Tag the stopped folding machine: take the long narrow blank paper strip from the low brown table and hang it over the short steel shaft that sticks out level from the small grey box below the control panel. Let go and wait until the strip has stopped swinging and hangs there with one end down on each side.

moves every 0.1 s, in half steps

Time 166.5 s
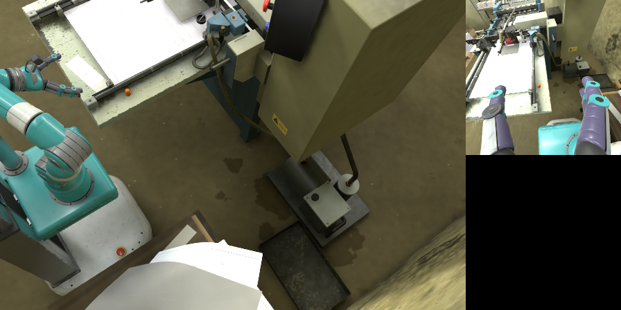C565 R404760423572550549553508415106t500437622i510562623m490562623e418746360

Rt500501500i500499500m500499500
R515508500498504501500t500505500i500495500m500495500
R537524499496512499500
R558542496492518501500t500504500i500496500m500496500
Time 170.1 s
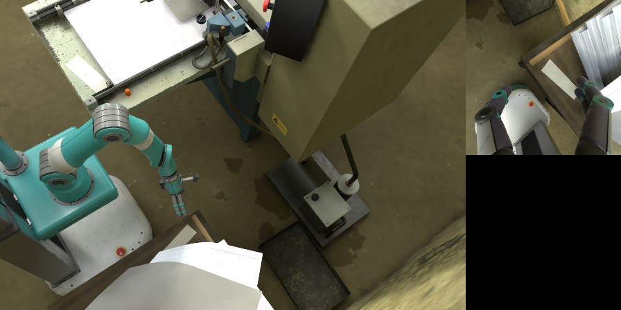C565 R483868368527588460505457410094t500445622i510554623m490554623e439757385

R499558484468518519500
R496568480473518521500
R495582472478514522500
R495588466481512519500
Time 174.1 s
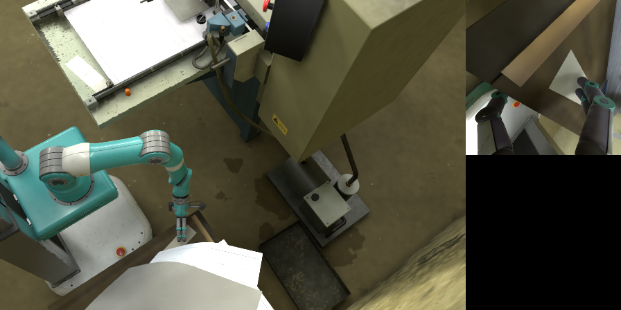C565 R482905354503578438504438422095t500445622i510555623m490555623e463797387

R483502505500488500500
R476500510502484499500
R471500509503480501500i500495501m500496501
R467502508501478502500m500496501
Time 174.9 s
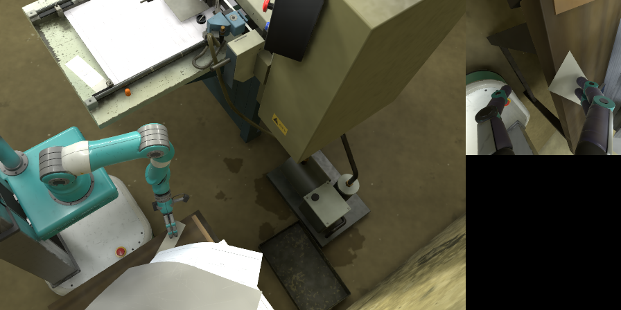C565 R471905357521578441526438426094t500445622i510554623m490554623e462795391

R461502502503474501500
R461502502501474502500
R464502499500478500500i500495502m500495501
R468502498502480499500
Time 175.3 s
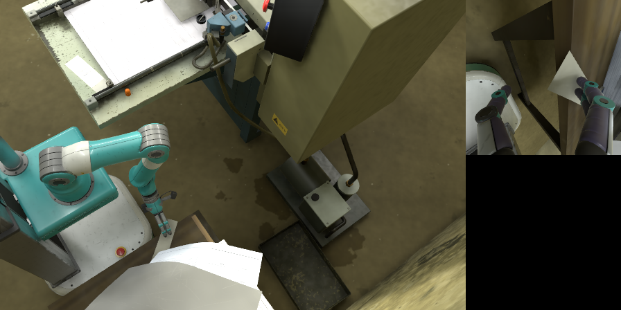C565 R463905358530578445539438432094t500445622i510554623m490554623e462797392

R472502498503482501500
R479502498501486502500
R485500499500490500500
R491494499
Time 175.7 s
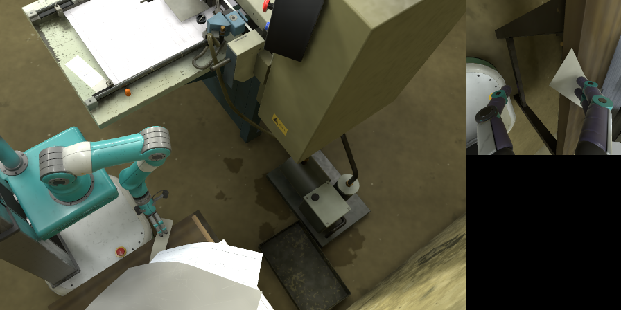C565 R459905358536578449545438436094t500445622i510554624m490553623e463799391

R496486499i500495501
R503480501497498499500m500499500
R507476502494498494500t500506500i500497499m500495500
R511476503488496489500t500512500i500492498m500490499
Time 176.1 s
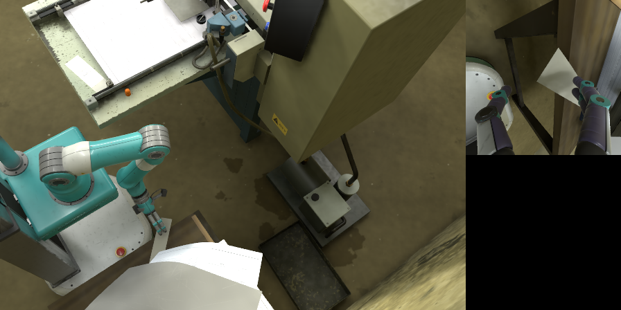C565 R459901358538577448545436438088t500446622i510549624m490549624e462797392

R516478503483492486500t500512500i500492499m500490499
R518484505480490483500t500510500i500490499m500489499
R520490504477492482500t500507500i500488500m500488500
R520496504477492480500t500505500i500488500m500487500
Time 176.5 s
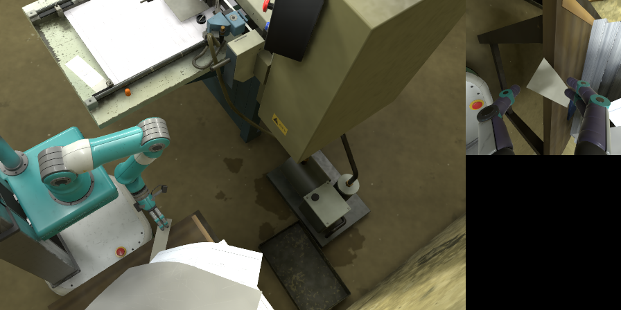C565 R463897358549565441541424450064t500459622i510538623m490537623e461801400

R518500505477492482500t500506500i500489500m500495500
R516502503481492485500t500507500i500495500m500495500
R513502502486494488500t500508500i500496500m500497500
R509502501491496490500t500502500i500499500m500499500
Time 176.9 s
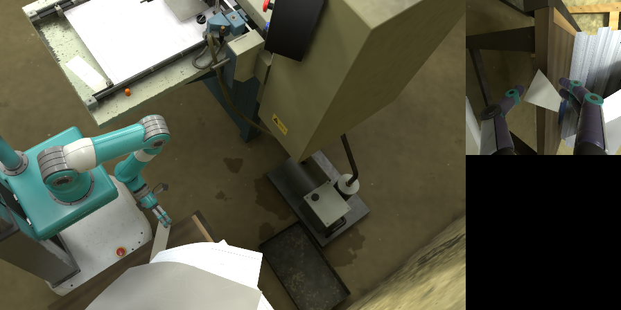C565 R467897359558550436534414463048t500466622i510529623m490529623e460809406

R504502501494498495500t500503500i500495500m500496500
Rt500505500i500499500m500498500
Rt500504500i500498500m500498500
Rt500501500i500501500
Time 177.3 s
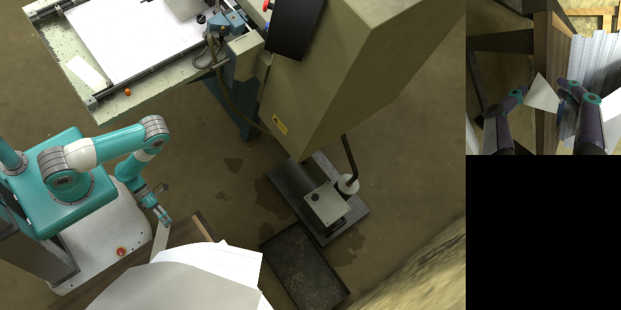C565 R467897359560548436533412465041t500471622i510526623m490527623e460811407

Rt500502500
R498500501499498498500t500506500i500494500m500494500
R495498504t500512500i500488500m500488500
R494498506500498500500t500512500i500488500m500488500
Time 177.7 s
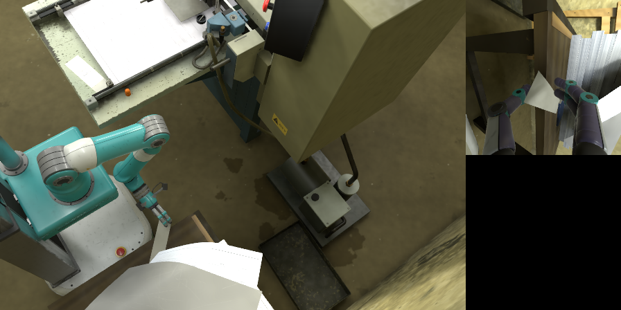C565 R467897359561547436532412466027t500478622i510520623m490520623e459812408

R494500506500498500500t500503499i500498499m500498499
R493500504t500502500i500498500m500499500
R494500502500498500500t500502500i500498500m500499500
Rt500506498i500495499m500495499
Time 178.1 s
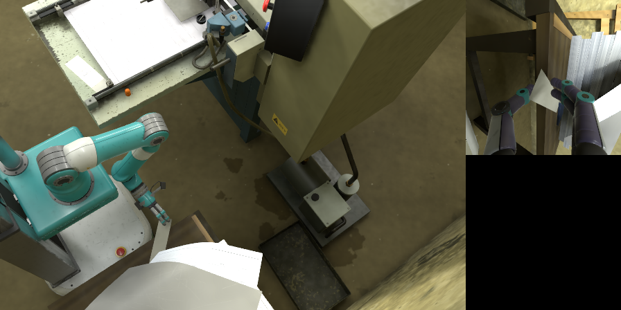C565 R465897360562547437533412466020t500482622i510516623m490517623e459812409

Rt500501500i500499500m500499500
Rt500504500i500495500m500496500
Rm500497501
Rt500504500m500496500
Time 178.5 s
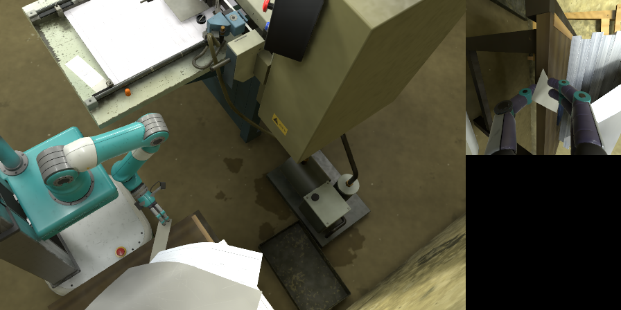C565 R465897360562547437533412466012t500486622i510512623m490513623e459812409

Rt500504500i500495500m500495500
Rt500504500i500495500m500495500
Rt500504500i500495500m500495500
Rt500504500i500495500m500495500
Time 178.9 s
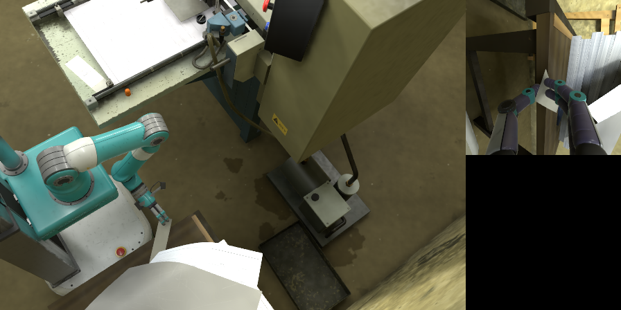C565 R465897360562547437533412466002t500491622i510507623m490508623e459812409

Rt500504500i500495500m500495500
Rt500504500i500495500m500495500
Rt500504500i500494500m500495500
Rt500505500m500494500
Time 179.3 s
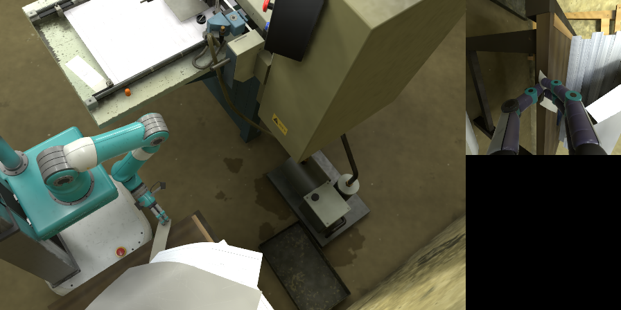C565 R465897360562547437533412466000t500493623i510503624m490505624e459812409

Rm500494499
Rt500503499m500496499
Rt500507497i500493497m500493497
Rt500511495i500490496m500490496
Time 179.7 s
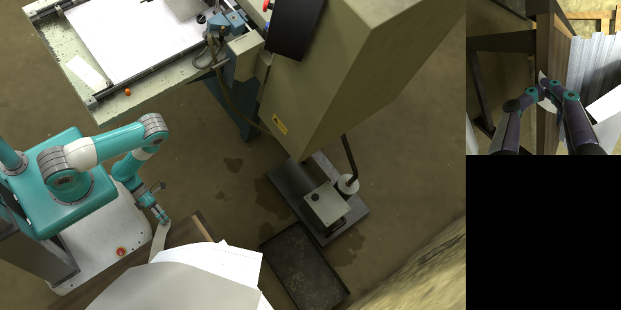C565 R465897360562547437533412466000t500494623i510502624m490504625e459812409

R500494500t500513494i500489495m500489495
R500486500
R500474500m500490495
R500464500
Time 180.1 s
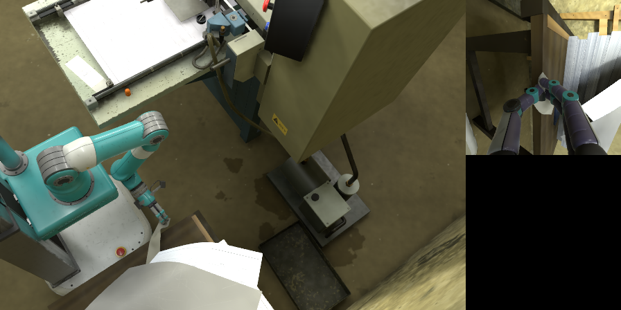C565 R465893360562547437533412466000t500495623i510501624m490503625e459810409

R501450504496500501500
R504436511493498504500
R513422521493496504500
R525410526
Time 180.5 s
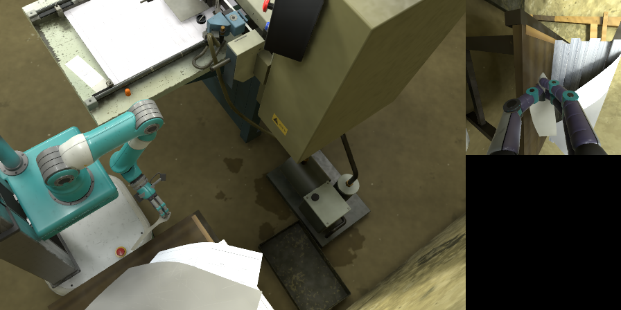C565 R467879363562546437536412470000t500495623i510501624m490503624e455795411

R534404529496498499500
R541402531497498499500
R541404537501496497500
R538402540503492497500
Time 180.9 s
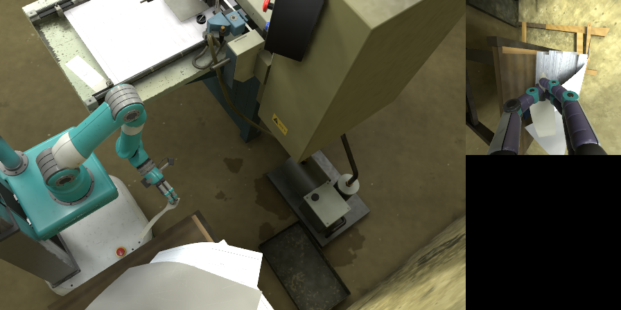C565 R475859370564546438536411471000t500495623i510501624m490503624e443770407

R534402546504488499500
R530402547502484499500
R525406553503480501500
R524408555503478501500
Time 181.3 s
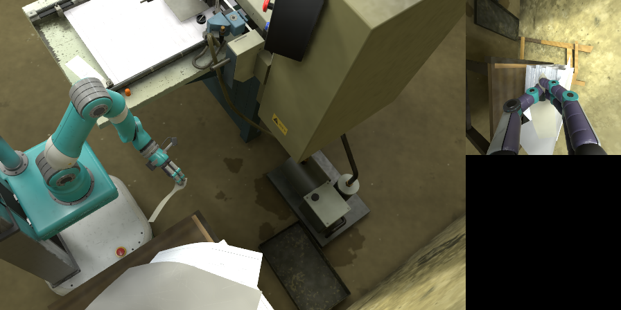C565 R481839381571548448539412473000t500495623i510500624m490503624e425751399

R522412562500474500500
R524418568499474498500
R524424576497474499500
R528428581497476499500
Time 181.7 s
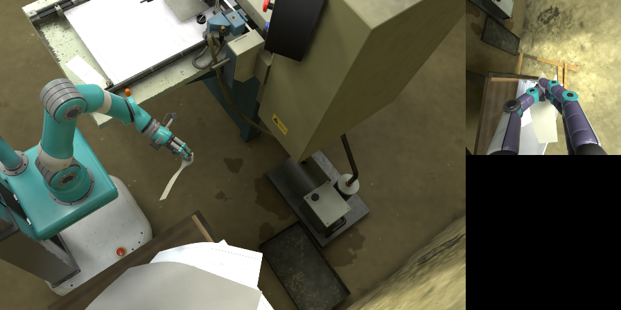C565 R486822396579547461543412481000t500495623i510500624m490503624e411744393

R527436584499476498500
R526440588499478496500
R525444591499480496500
R524448595499482498500
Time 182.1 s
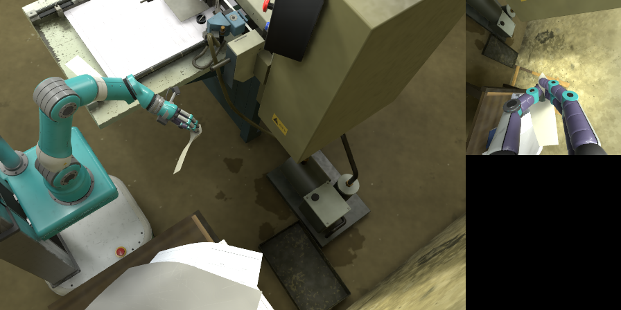C565 R491810414585546472544411488000t500495623i510500624m490503625e407743393

R518452597501482497500
R515456600501482497500
R509460602501484497500
R504464604502484499500
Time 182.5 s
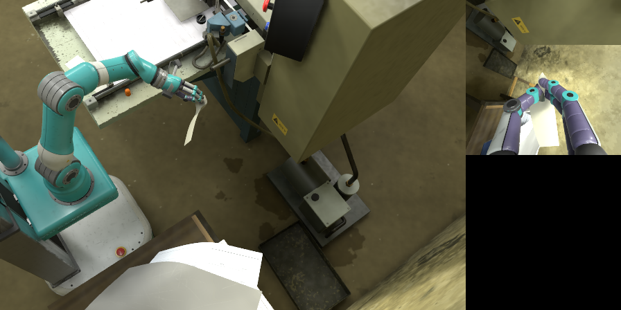C565 R494801436588545482544411492000t500495623i510500624m490503625e408745398

R494468605502484499500
R487472603502484499500
R480480597501484502500
R476484583501486502500
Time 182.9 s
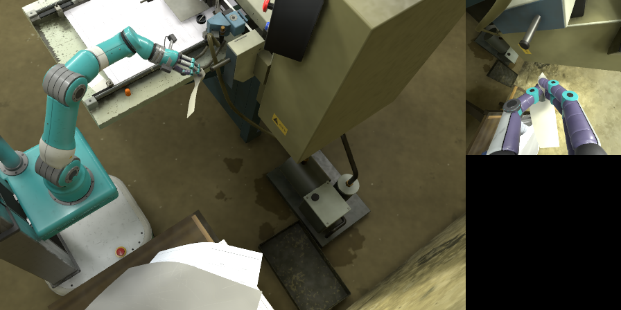C565 R491795456588546492546411497000t500495623i510500624m490503625e409748406

R476488564501488502500
R480492548501490502500
R487496531
R494498514502496499500
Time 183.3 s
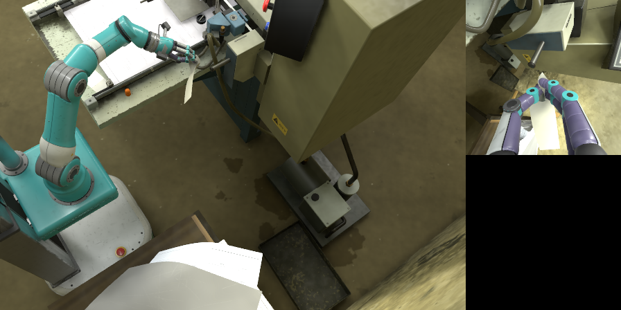C565 R487794466588547496547412499000t500495623i510500624m490503625e409750411

hold
hold
hold
hold
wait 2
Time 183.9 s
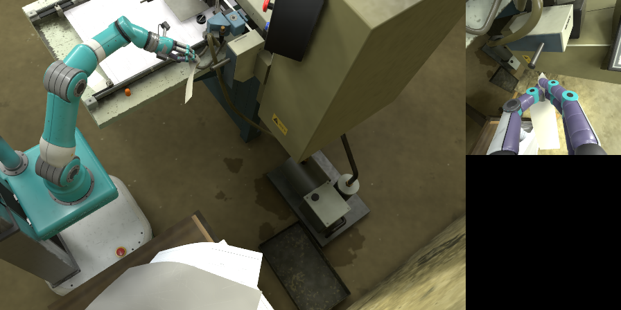C565 R487794466588547497546411499000t500495623i510500624m490503625e408750410

R504502499502494499500
R507506496504488499500
R509506495503482497500
R508506498505478496500
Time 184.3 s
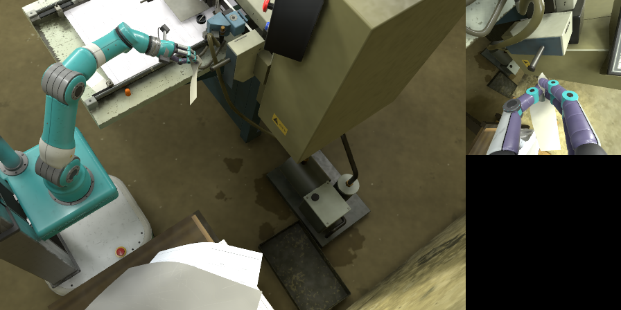C565 R489795465589545507545411501000t500495623i510499624m490503625e408748408

R506504500507472496500
R505502503507470496500
R502500506508466498500
R501496508508464498500i500492496
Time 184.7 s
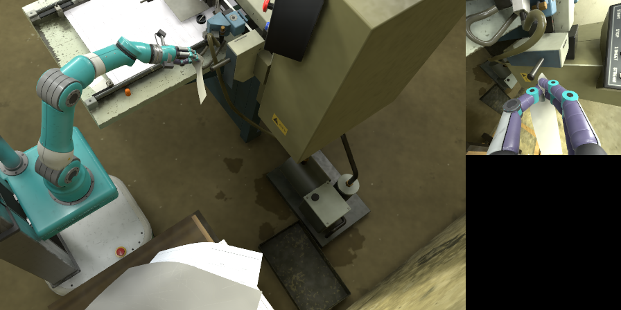C565 R489795467586542529542409506000t500495623i510499624m490503625e407745401

R498492507508462498500
R499488509508462498500
R501480510506462498500
R506478511500464500500
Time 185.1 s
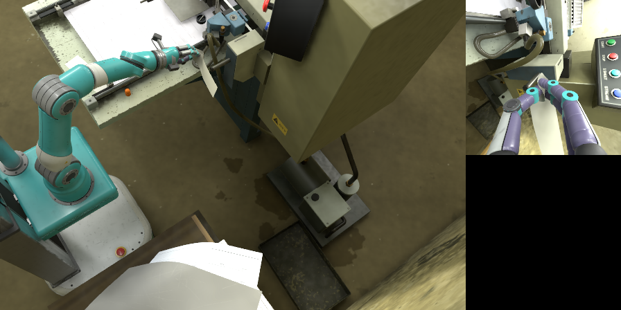C565 R489792469576539552538408513000t500495623i510499623m490503625e406743395

R506486513494466506500
R504496520488468510500
R502502525487474511500
R504506520484484509500
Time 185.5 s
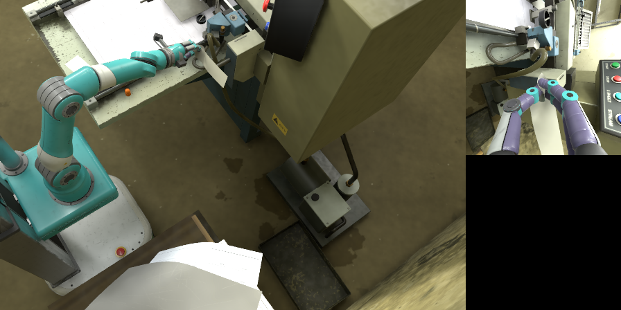C565 R490792473561548563540412527000t500495623i510499623m490503625e409744394

R507506517482490510500
R509508520478492511500
R510512532473492515500
R512518538471494515500
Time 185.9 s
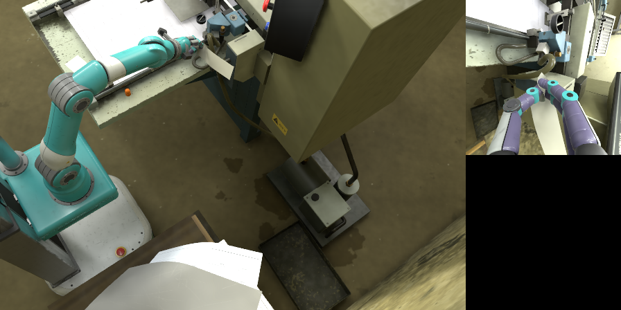C565 R491794478553563557546422543000t500495623i510499623m490503625e414746399

R515524535471498514500
R514530525474502510500
R516536516477508507500
R514540510482508504500
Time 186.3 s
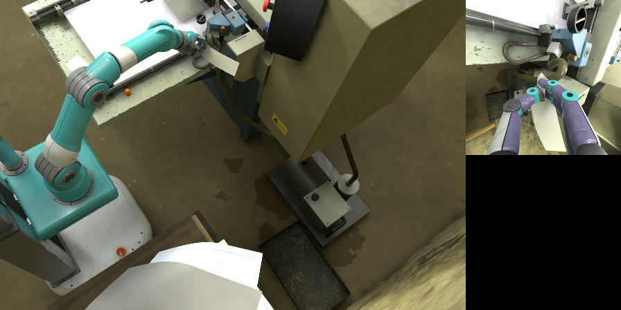C565 R495801482550576543552435555000t500495623i510499623m490503625e421754409

R510538505490506501500
R505530503496502501500
R503522501
R503516501
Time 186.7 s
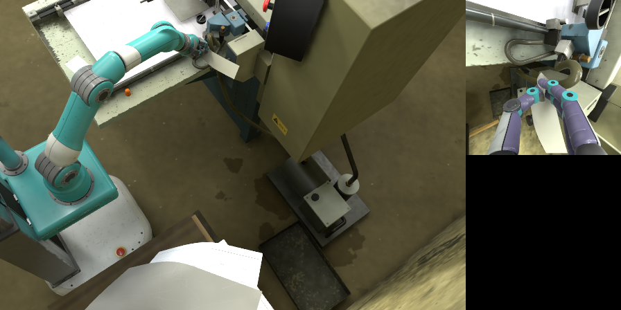C565 R496807483550577540554437556000t500495623i510499623m490503625e423756412

hold
hold
hold
hold
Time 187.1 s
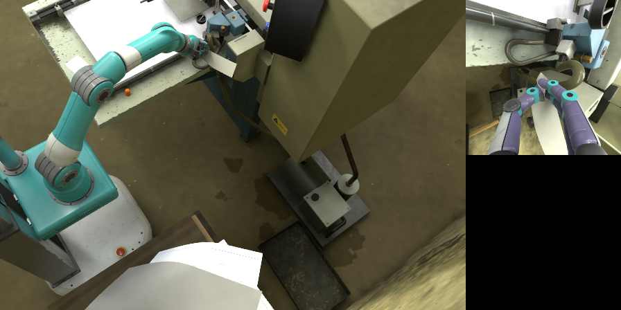C565 R496808483550577540553437556000t500495623i510499623m490503625e424757412

hold
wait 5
Rt500509495i500495497m500491496
Rt500500498i500504499m500501498
Rt500489499i500516500m500512499
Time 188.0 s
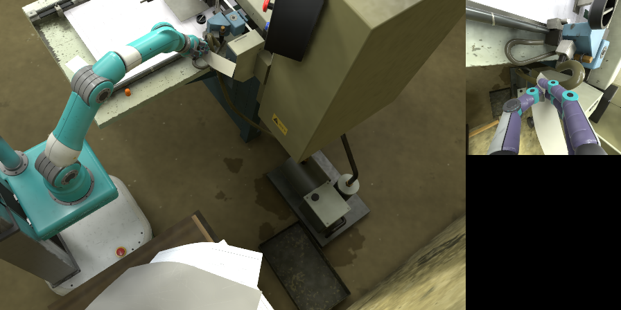C565 R496808483550577540553437556000t500495622i510499623m490503624e424757412

Rt500484500i500520500m500516499
Rt500483500i500520500m500516499
Rt500491500i500511500m500510500
Rt500497500m500504500
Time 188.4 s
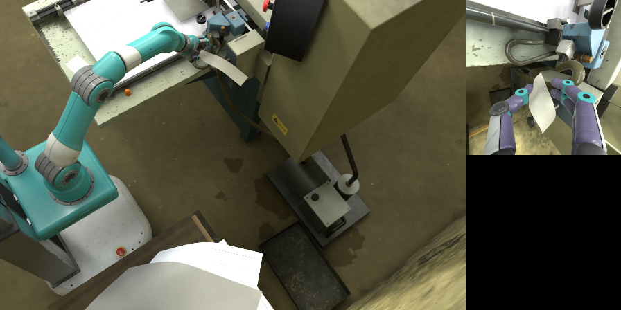C565 R496808483550577540553437556025t500479622i510519623m490519623e424757412

Ri500501500
hold
hold
R501500497
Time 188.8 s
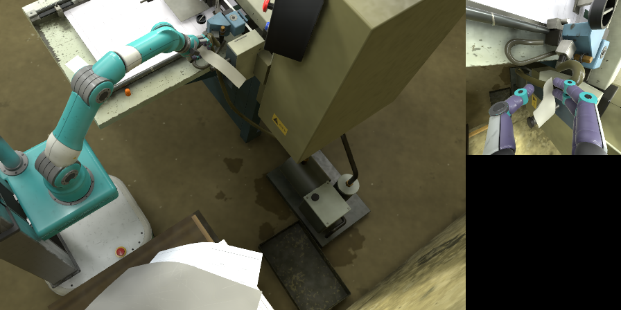C565 R496808483550577540553437556026t500479622i510520623m490520623e424757412

R501502497
R500502500
R500504500
R500504500
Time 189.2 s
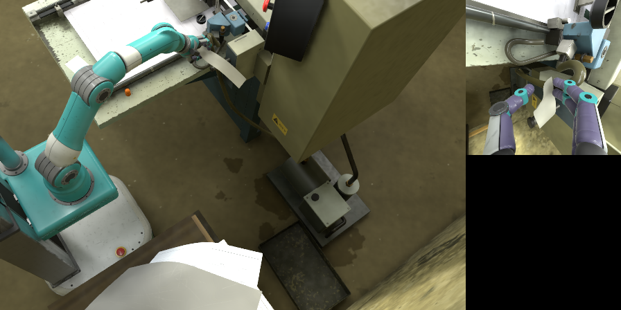C565 R496808483550577540553437556026t500479622i510520623m490520623e424757412

R500504500
R500504500
R500504500
hold
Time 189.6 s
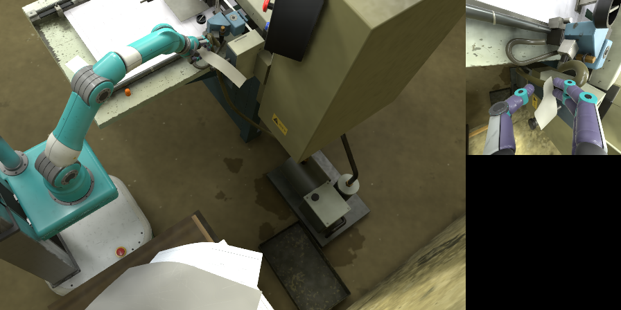C565 R496809483550577540553437556026t500479622i510520623m490520623e424757412

R500502500
hold
hold
hold
R499500498496502499500t500498500i500502500m500503500
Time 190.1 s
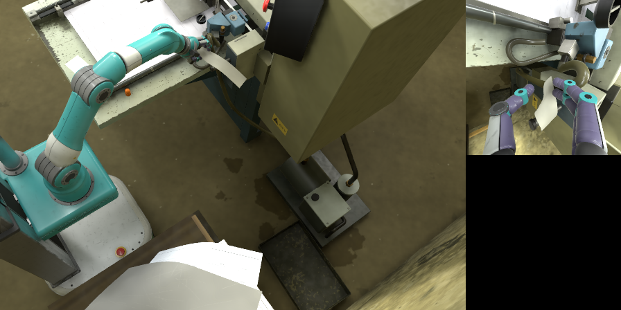C565 R496809483550577540553437556026t500479622i510520623m490520623e424757412

R497498497490502501500t500496500i500504500m500506500
R496498495482502502500m500505500
R495498491475502502500t500496500i500504500
R494496489468504500500t500496500i500504500m500503500
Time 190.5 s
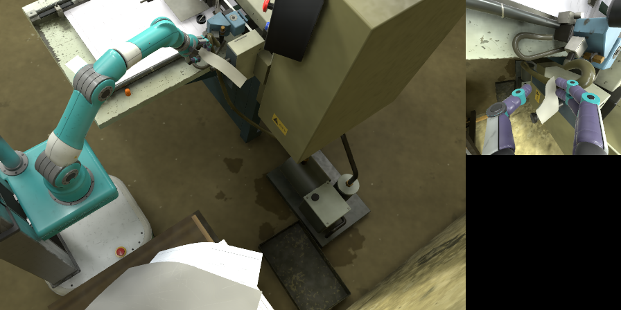C565 R495809481550582528555446564035t500475622i510524623m490525623e424758415

R495494491463504497500t500496500i500504500m500503500
R496494493462504493500t500496500i500504500m500504500
R498494492462502491500t500496500i500504500m500504500
R499494490463498489500t500496500i500504500m500504500
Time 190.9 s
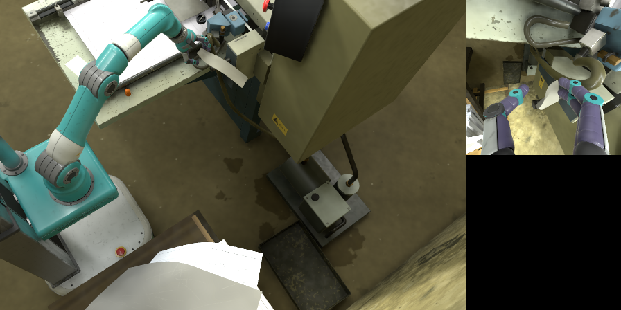C565 R494807479554584504554462575044t500470622i510529623m490528623e425765422

R501494489463494491500t500496500i500504500m500504500
R503494489465488490500t500496500i500504500m500504500
R503494491466482492500t500496500i500504500m500504500
R505494490468478493500t500496500i500504500m500504500
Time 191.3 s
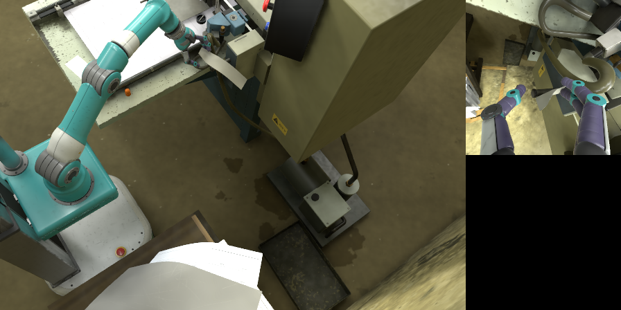C565 R495806476559580490543479587052t500466622i510533623m490533623e425771428

R508494491471474495500t500496500i500504500m500504500
R510492491474470498500i500504500m500504500
R510492491477468499500t500496500i500504500m500504500
R510494493481468500500
